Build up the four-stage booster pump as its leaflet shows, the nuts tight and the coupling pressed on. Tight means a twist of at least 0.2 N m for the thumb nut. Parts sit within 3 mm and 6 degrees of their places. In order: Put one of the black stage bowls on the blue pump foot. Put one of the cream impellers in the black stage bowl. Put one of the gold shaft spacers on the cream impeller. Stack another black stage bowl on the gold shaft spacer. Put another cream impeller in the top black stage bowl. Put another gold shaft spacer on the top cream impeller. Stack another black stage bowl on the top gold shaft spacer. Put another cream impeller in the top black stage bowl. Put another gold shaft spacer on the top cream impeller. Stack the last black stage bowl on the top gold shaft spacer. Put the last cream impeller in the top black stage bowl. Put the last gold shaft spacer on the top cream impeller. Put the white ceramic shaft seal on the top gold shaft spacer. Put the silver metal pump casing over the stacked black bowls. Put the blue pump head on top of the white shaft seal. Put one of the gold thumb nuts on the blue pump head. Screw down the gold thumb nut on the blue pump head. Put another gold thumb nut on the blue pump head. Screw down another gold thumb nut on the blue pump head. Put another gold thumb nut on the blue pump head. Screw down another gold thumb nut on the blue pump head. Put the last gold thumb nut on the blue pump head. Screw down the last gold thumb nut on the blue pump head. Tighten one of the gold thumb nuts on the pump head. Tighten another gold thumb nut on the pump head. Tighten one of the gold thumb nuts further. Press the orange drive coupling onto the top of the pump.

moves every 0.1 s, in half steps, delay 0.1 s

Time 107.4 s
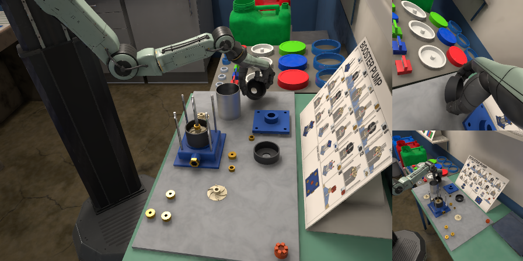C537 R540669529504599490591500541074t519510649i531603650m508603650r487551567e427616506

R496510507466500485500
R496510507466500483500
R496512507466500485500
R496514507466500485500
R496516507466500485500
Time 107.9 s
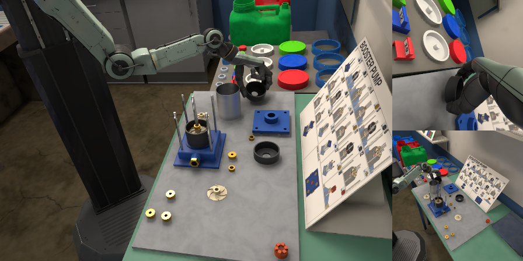C537 R540672530518589459592500540074t519510649i531603650m508603650r487551567e421619512

R495520506466500485500
R497520505466500485500
R497518505471498488500
R499516502
R498512501
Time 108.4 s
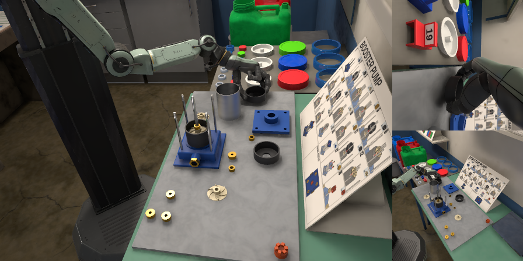C537 R539676530529571436591500541074t519510649i531603650m508603650r487551567e419619517

R499506498
hold
hold
hold
R500502500t500511499i500495500m500493499
Rt500501500i500499500m500499500
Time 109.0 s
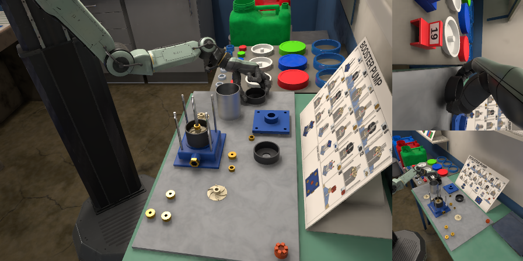C537 R539677530529571436591500541074t519510649i531603650m508603650r487551567e419619517

R500502500499500498500t500499500i500501500m500501500
R500500500502500499500
R499498498514504504500i500501500m500501500
R503494495526506509500t500499500i500502500m500501500
R504492493531506511500t500496500i500505500m500505500
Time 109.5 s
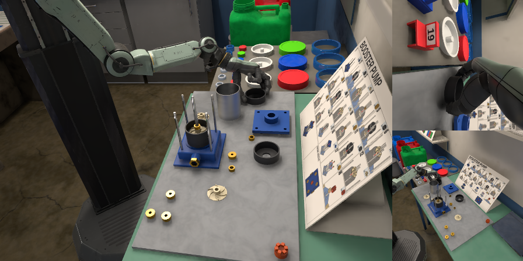C537 R539678530527574438592499540078t519508649i531605650m509605650r487551567e419619517

R504492493533508511500t500491500i500508500m500508500r500498505
R503492495533508511500t500491500i500508500m500508500r500498506
R503492495533506511500i500504500r500500508
R502494493533506511500t500498500r500499507
R504494493531508511500r500499506
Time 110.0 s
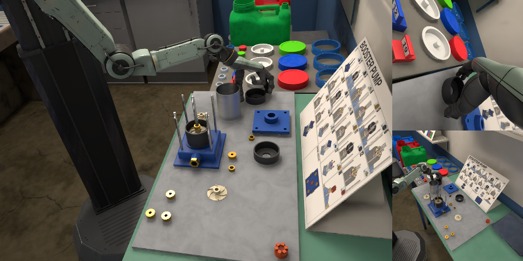C537 R539676529514593466594498533097t519498649i531614650m509614650r487550575e421619512

R504494493531508511500
R504494493533508511500
R502496493533508511500
R502496493530506510500
R503498495519504507500
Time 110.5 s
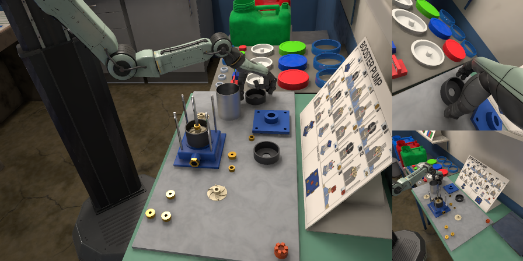C537 R540676529502600495597499525097t519498649i531614650m509614650r487549579e425617508

hold
hold
hold
hold
hold
hold
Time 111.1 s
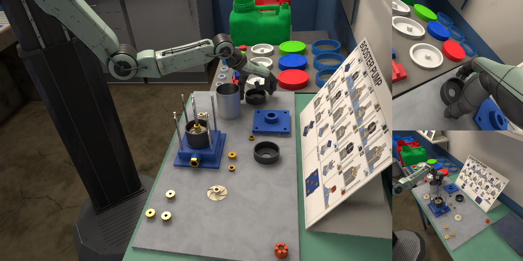C537 R540675529500600500597500524097t519498649i531614650m509614650r487549579e427617506

Rt500503500i500496500m500496500
Rt500507500i500493500m500493500
Rt500510500i500490500m500490500
Rt500511500i500490500m500490500
Rt500509500i500495500m500495500
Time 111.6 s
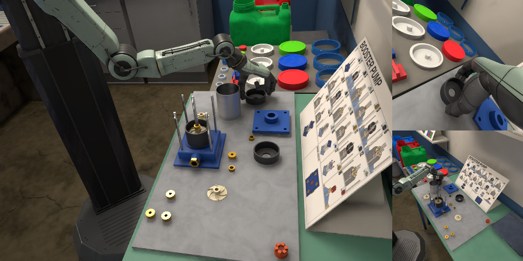C537 R540675529500600500597500524080t519506649i531605650m509605650r487549579e427617506

Rt500499500i499500500m499500500
Rt500504500i499497500m500498500
Rt501510500i499494500m500494499r500500497
Rt501516500i500492500m500492499
Rr500500496
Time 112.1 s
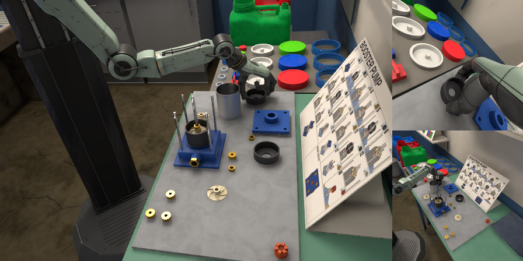C537 R540675529500600500597500524075t519508649i530602650m508603650r487549579e427617506

Rt500516499i500491500m500492499r500500497
Rr500500497
Rr500500497
Rr500501497
hold
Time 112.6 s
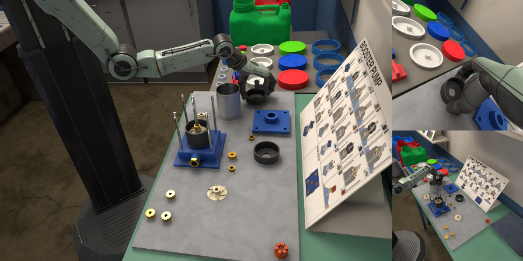C537 R540675529500600500597500524073t519509649i531602650m508602650r487549572e427617506

R498492501r500501497
R498478501
R500454500500502500500t501516499r500501497
R500428500500506500500
R496410495500510500500
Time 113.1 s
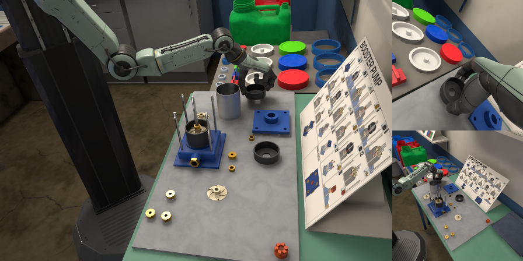C537 R540668529500600500597500523073t519509649i531602650m508601650r487551568e426617506

R490400486500512500500
R477402472501512502500
R464414457501512502500
R456430445499512502500
R448442434499512502500
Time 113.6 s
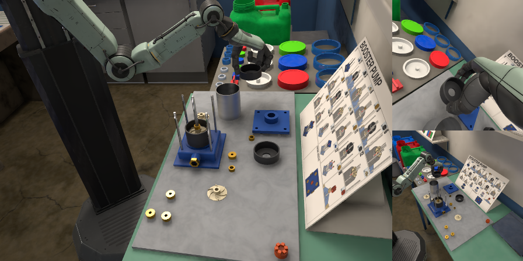C537 R534643521501600500599499512073t519509649i531602650m508601650r487551568e425618505

R445450431499512502500
R445454431499512502500
R444458434501512502500
R444462434501510502500
R445462431499510502500
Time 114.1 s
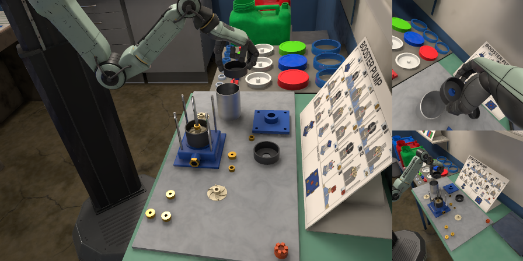C537 R519629503501600501600499500073t519509649i531602650m508601650r487551568e418621500

R445462431499512502500
R443464430499512502500
R440468426499512502500
R439478425499512502500
R437490423499512502500t502516499r500501500
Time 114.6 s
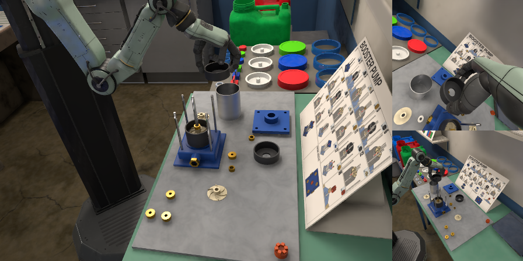C537 R503620483501600500599499489073t519509649i531602650m508601650r487551568e412622495

R440496426499512502500
R445498431501512502500
R453500443501512502500
R463502453499512502500
R472502465499512502500
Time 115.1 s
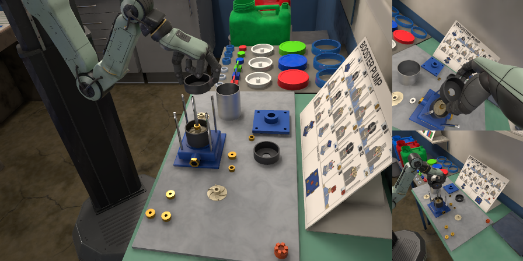C537 R488619465501600501597499478073t520509649i531602650m508601650r487552568e404624491

R480500477499512502500
R490500488499508502500
R496500495
hold
hold
hold
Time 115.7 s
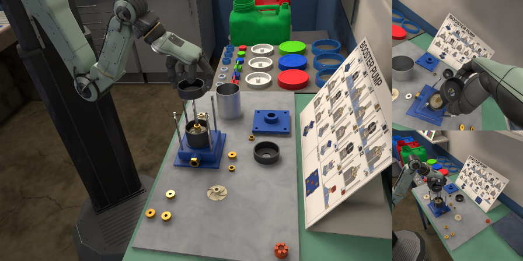C537 R484619460500600500596500471073t520509649i531602650m508601650r487552568e402625490

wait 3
R499500498
R499504498
R499514498
R500524500
R500532500
R500540500
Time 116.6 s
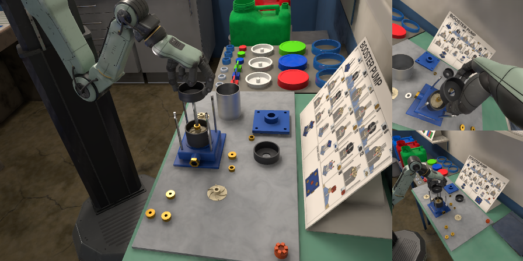C537 R484621460499600500596500471073t520509649i531602650m508601650r487552568e400625491

R500552500
R500564500499500498500
R498568501
R498566501
R500560500
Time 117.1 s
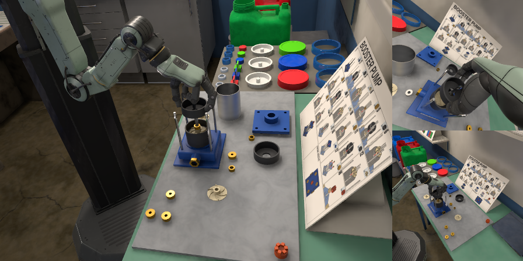C537 R484637460500600500596500471073t520509649i531602650m508601650r487552568e390627496

R500552500
R498538501
R500522500
R500512500
hold
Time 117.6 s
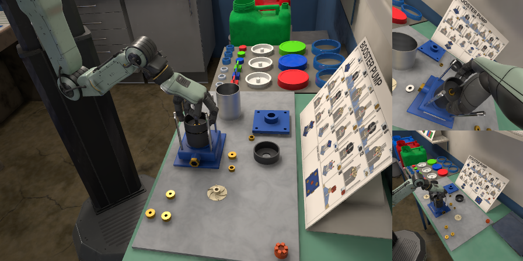C537 R484650460500600500596500471073t520509649i531602650m508601650r487552568e384627499

hold
Rt500508500i499495500m500497500
Rt499500500i500499500m500499500
Rt500499500i500501500m500501500
hold
Rt501500500i500501500m500501500
Rt500499500i500501500m500501500
Rt500495500i500505500m500506500r500500501
Rt500492500i500508500m500509500r500498505
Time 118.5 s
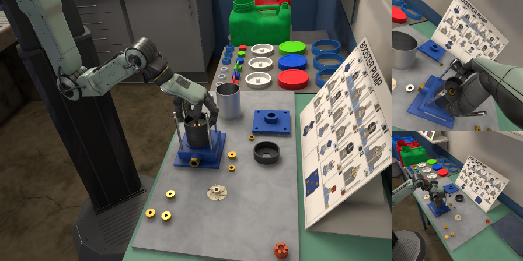C537 R484650460500600500596500471077t520507648i531604650m508603650r487552568e383627499

Rt500494500r500497508
Ri499503500r500497508
Rr500499506
Rt500501500r500500504
R500490500t500501500
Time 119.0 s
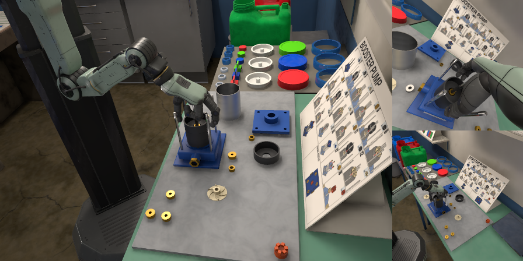C537 R484650460500600500596500471093t519500649i531612650m508612650r487548577e383627499

R500472500
R500450500
R500432500
R500428500
R500436500
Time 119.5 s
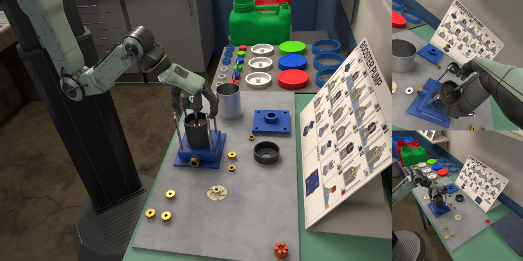C537 R484640460501600500596499471092t519500648i530611650m508612650r487549579e388627497

R500452500
R500466500
R500482500
R502492499
R500498500
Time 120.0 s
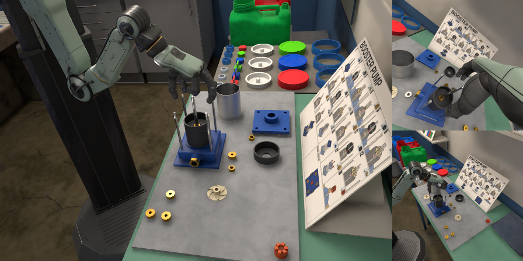C537 R484628460500600500596500471092t519500648i530612650m508612650r487549579e395626494

hold
hold
R503500482500494500500t500504500i500497500m500496500
R509502460500488500500t500508500i500494500m500493500
R514506437500484500500t500511500i500491500m500490500
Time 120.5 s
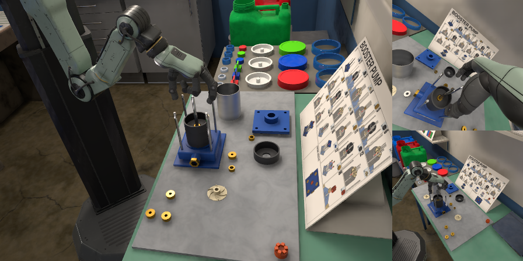C537 R484628459500600500596500473090t519501648i530611650m508611650r487549579e396626493

R520512421500484500500t500511500i500490500m500490500
R520530414500484500500t500511500i500490500m500489500
R518548417500484500500t500511500i500489500m500489500
R516564424499486498500t500510500i500489500m500489500
R514572431499486498500t500509500i500489500m500489500
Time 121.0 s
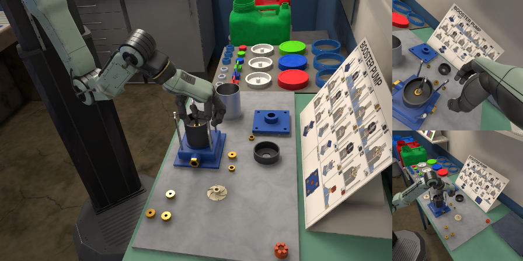C537 R490636436500600500599501490054t520520649i530593650m508593650r487549579e403623482

R515576433498486499500t500509500i500489500m500489500
R515576435498484499500t500509500i500489500m500489500
R513572440499484498500t500509500i500494500m500495500
R511564446499486498500t500503500i500495500m500496500
R509554460498486499500t500503500
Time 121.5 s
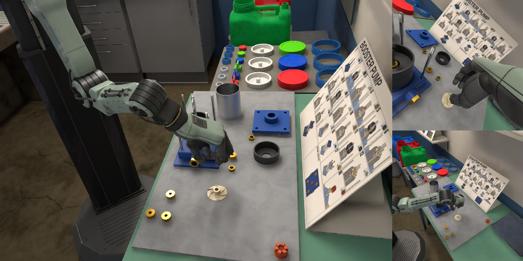C537 R494655419500600501600500504027t520532649i530578650m508578650r487549579e407620473

R506544473498486499500t500502499i500497499m500498499
R504534486498488499500t501511497i499494498m500494498r500500498
R502522493498492499500t500502500i501500500m500499500r500500501
R499512498t500502500i500499500m500499500r500499500
Rt500508498i500496499m500497499r500500497
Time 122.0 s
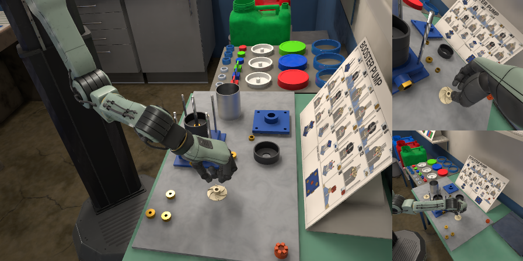C537 R495666412500600500599500516015t520539648i531574649m508574649r487548579e410617467

R500500500500500500500t499498501i500502501m500502501r500500501
Ri500503501r500500502
hold
hold
hold
R500516500
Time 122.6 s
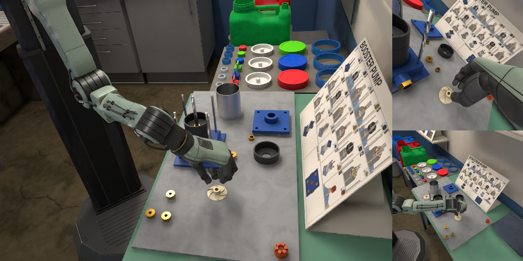C537 R495667412500600500599500516019t519537649i530575650m508576650r487548580e410617467

R500532500
R500538500
R498536501
R499528502
R501520502
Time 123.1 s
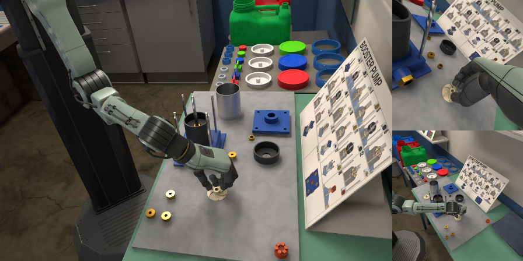C537 R495674412500600500599500516019t519537649i530575650m508576650r487548580e410617467

R500514500
R500510500
hold
hold
Rt500503500i500498500m500498500
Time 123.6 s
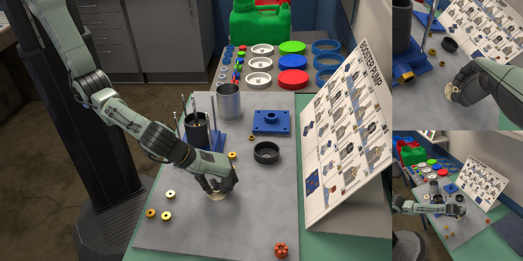C537 R495678412500600500599500516019t519537649i530575650m508576650r487548580e410618467

Rt500506500i500495500m500495500
Ri500494500m500494500
Rt501502500i500499500m500499500
Rt501505498i500499499m500499499r500500498
Rt501508497i499498498m500498498r500500496
hold
Ri500496499m500497499r500500496
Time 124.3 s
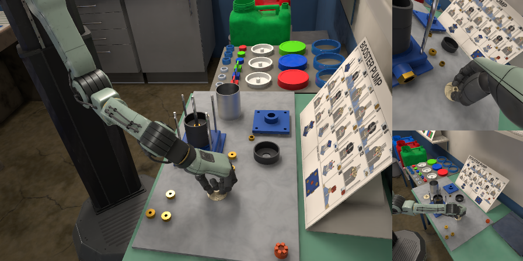C537 R495678412500600500599500516013t519540648i531572650m508572650r487548578e410618467

Rr500500497
Rt501507499r500500497
Rr500501497
R500502500
Rr500501497
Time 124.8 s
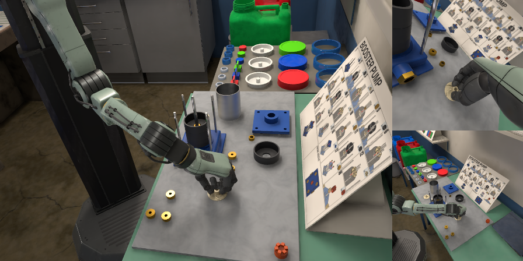C537 R495678412500600500599500516012t519541649i531571650m508572650r487548573e410618467

R500500500
R500486500t501505498i499497499r500501498
R501466502t501505499r500501500
R498442507500506500500t501504499i499498500m500498499
R496426516500510500500r500500502
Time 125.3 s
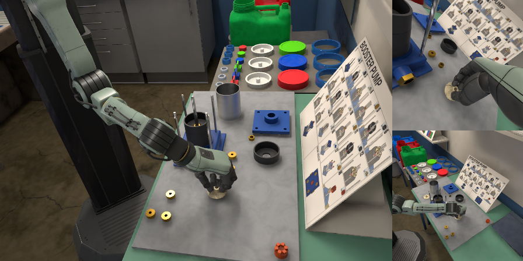C537 R495674412500600500599500516012t519540649i531571650m508572650r487550570e410618468

R495412525501512502500
R493404531501512502500t500504499m500499500r500499502
R494404533500512500500
R494402533502512501500r500500502
R494400533502512501500
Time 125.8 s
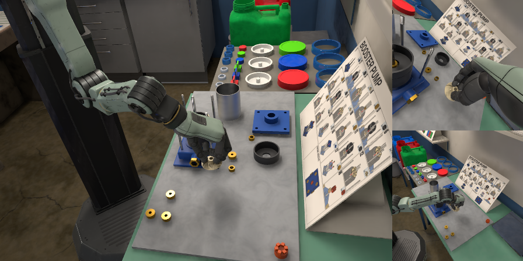C537 R494650419501600499600499504012t519540649i531572650m509572650r487549572e407620473

R492404536501512502500
R491410545501512502500
R489422558502512501500
R482448579502512501500
R478474592501512502500t500503499
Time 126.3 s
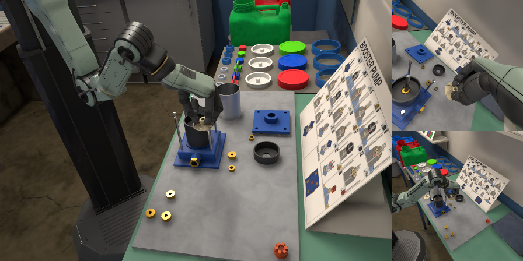C537 R491624431501600500600499492012t519540649i531572650m509572650r487550573e410620475

R480490592501512502500
R482498585502512501500
R484500570502512501500
R487500554500512500500
R493500538500512500500
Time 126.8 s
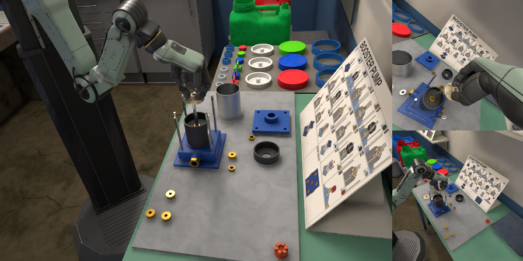C537 R485621455500600500598500480013t519540649i531572650m509572650r487550574e403624487

R495500525502512499500
R497500511
hold
hold
R500500500
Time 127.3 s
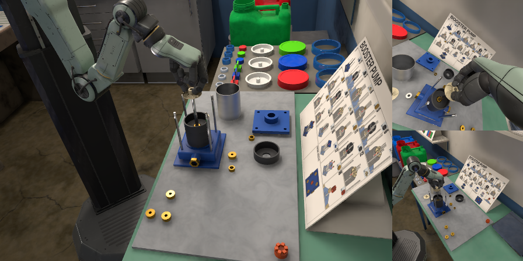C537 R484621461501600500596499472013t519540649i531572650m509572650r487550574e400625491

hold
hold
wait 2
R500508500
R500516500501498502500
R500518500
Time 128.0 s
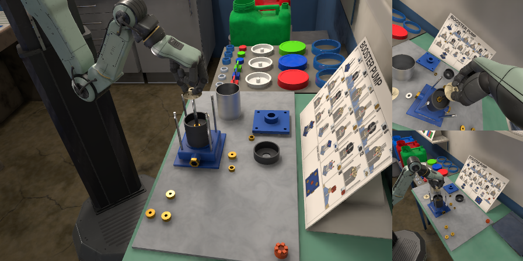C537 R484621461501600500596500472013t519540649i531572650m509572650r487550574e399625491

R500516500
R500520500
R500528500
R500540500
R500550500
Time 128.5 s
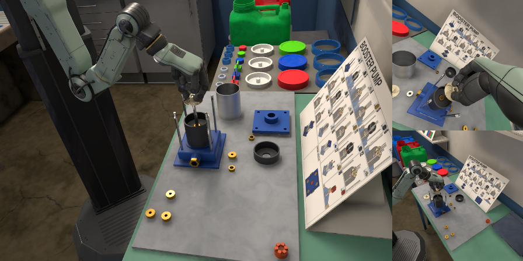C537 R484627461500600500596501473013t519540649i531572650m509572650r487550574e396626493

R500550500499500498500
R498542501
R498534501
R500530500
R500534500
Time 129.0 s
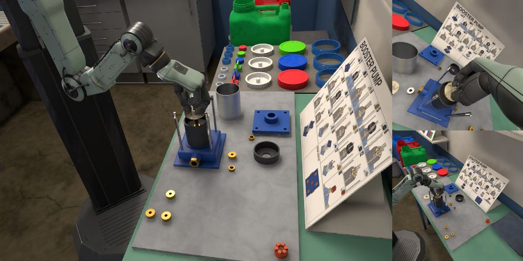C537 R484640461500600500596500473013t519540649i531572650m509572650r487550574e388627497

R500540500
R500532500
R500522500
hold
R500504500
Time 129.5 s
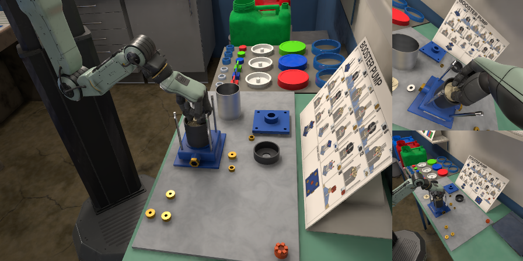C537 R484648460500600500596500473013t519540649i531571650m509572650r487550574e384627499

hold
hold
Rt500503499i500499499
Rt500501500i500499500m500499500
Rt500499500i500501500m500501500
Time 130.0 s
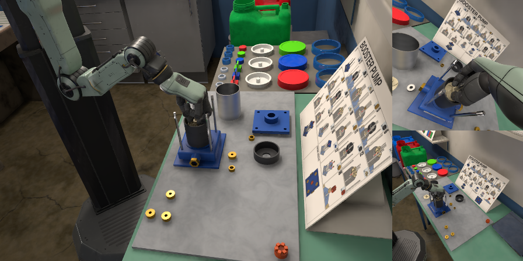C537 R484649460500600500596500473013t519540649i531572650m509572650r487550574e384627499

hold
Rt500499500i500501500m500502500
Rt500499500i500502500
Rt500498500i500503500m500503500
hold
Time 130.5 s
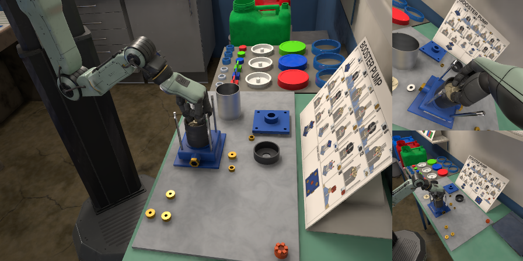C537 R484649460500600500596500473016t519538649i531574650m509573650r487550574e384627499

hold
Rm500502500
R500498500
R500482500
R500464500m500499500r500500502
R500442500r500499504
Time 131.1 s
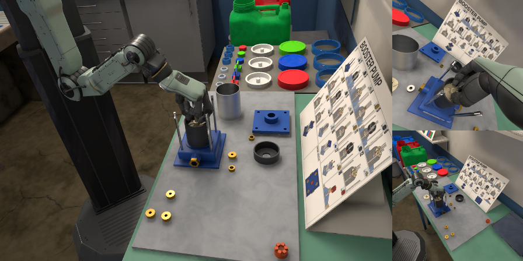C537 R484646460500600500596500473020t519536649i531575650m509577650r487550574e384627499

R500422500t501500500r500499504
R504408501501502502500r500499503
R513408502501506502500r500499502
R542430508501510502500t500501500r500500502
R571462514501512502500
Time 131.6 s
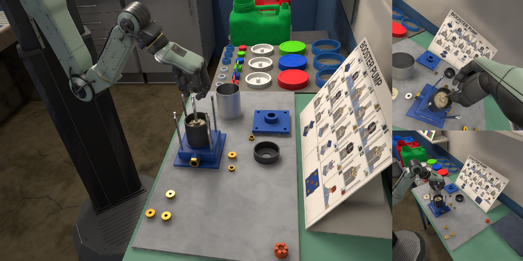C537 R486624461501600500595499470020t520536649i531575650m509575650r487548579e397626493

R584502516500514500500
R584534516500516500500
R571560514500514500500
R560576511499514498500
R554584511499514496500
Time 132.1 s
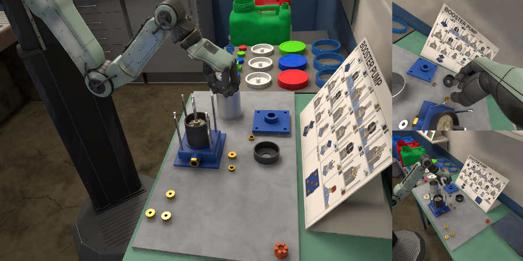C537 R508631465499600501590501457019t520537649i531576650m509575650r487549580e411623492

R551586509499514496500
R549586510499516498500
R549584510499516498500
R545578509499514498500
R538568507499514498500
